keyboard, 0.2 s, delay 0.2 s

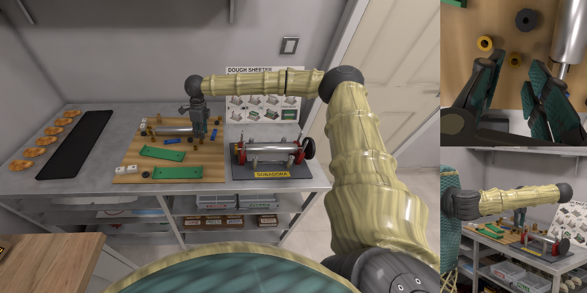R -92 557 645, 1 100 -1, 23 1 97, 33. Base. Head -19 45. Camera 1498, 0 71 70, 100 0 0

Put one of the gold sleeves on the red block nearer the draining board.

> f1 s1
